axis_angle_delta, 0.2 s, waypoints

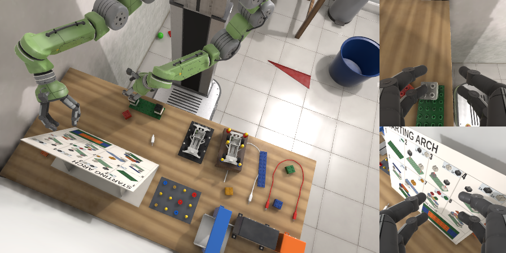R 642 -233 255, 55 42 -72, 60 -80 0, 50, tips 18 -33 147, 18 33 147, -18 33 147, -18 -33 147. L 361 -141 99, -1 -63 -77, -100 1 0, 49, tips 18 33 147, 18 -33 147, -18 -33 147, -18 33 147. Base. Camera 784 248 1088, -33 -8 -94, -36 93 5

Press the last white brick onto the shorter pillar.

right position: 0.0 0.0 0.0; thumb: 0.0 0.0 0.0; index: 0.0 0.0 0.0; middle: 0.0 0.0 0.0; ring: 0.0 0.1 0.0
left position: -0.6 0.3 -1.5; rotation: -0.36 0.64 -0.68 0.2; gripper: 4.9; thumb: 0.0 0.0 0.0; index: 0.0 0.0 0.0; middle: 0.0 0.0 0.0; ring: 0.0 -0.1 -0.1
base: 0.0 0.0 0.0
